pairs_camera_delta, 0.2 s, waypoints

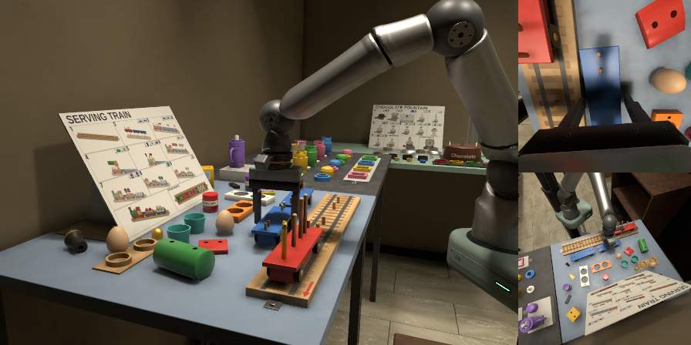R 37 105 889, -1 98 20, -96 -6 28, 71. Camera 318, 1 -98 -20

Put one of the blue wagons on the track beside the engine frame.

position x=+0 y=+0 z=+0 grip=-25
